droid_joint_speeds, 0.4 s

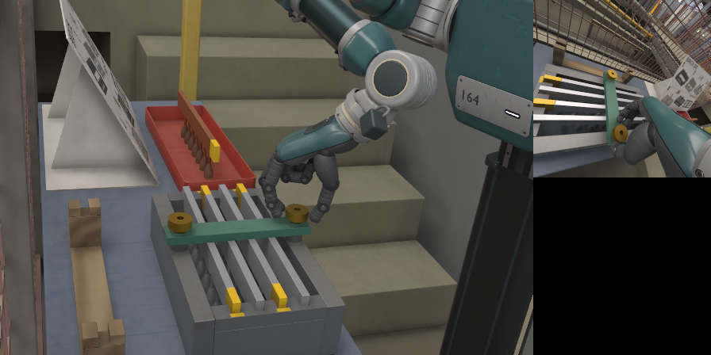R joints 109 18 -113 123 -101 99 -27, 423 -30 122, 0 0 -100, 63 -77 0, 35, tips 15 22 124, 24 72 125, 6 72 125, -10 40 65, -22 39 60. Torso joints 664. Base. Camera 968 573 549, -57 -70 -43, -80 59 10

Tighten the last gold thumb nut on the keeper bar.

[0.23, 0.66, -0.33, 0.52, -1.04, -1.17, -1.85, 0.63, 0.000, 0.000, 0.000, 0.000, 0.000, 0.000, 0.000, 0.000, 0.000, 0.000, 0.000, 0.003, 0.000, 0.000, 0.000, -0.001, 0.000, 0.000, 0.000]
